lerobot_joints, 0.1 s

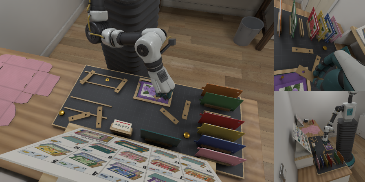R joints 9 26 105 16 -83 23, 469 -378 112, -8 4 -100, 95 -29 -9, 5, tips 15 35 124, 23 53 124, 6 58 126, -10 42 57, -21 41 52. Torso joints 428. Base. Camera 621 -739 725, -34 41 -85, 80 60 -3
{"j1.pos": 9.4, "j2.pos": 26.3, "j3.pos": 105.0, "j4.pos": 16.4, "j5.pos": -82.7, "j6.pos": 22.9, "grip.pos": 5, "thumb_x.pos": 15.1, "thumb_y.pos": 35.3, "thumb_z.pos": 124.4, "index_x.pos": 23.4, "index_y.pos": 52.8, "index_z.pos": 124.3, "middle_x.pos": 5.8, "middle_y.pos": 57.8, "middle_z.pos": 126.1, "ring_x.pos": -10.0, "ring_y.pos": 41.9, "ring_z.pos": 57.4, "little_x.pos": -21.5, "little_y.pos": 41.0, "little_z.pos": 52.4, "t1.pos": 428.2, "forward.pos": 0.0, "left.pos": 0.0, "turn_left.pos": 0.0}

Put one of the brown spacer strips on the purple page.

{"j1.pos": 8.0, "j2.pos": 27.6, "j3.pos": 106.8, "j4.pos": 22.0, "j5.pos": -79.7, "j6.pos": 15.5, "grip.pos": 0, "thumb_x.pos": 15.7, "thumb_y.pos": 41.2, "thumb_z.pos": 122.7, "index_x.pos": 23.1, "index_y.pos": 52.0, "index_z.pos": 124.9, "middle_x.pos": 6.3, "middle_y.pos": 53.5, "middle_z.pos": 124.8, "ring_x.pos": -10.1, "ring_y.pos": 42.1, "ring_z.pos": 57.1, "little_x.pos": -21.1, "little_y.pos": 41.0, "little_z.pos": 52.3, "t1.pos": 428.2, "forward.pos": 0.0, "left.pos": 0.0, "turn_left.pos": 0.0}
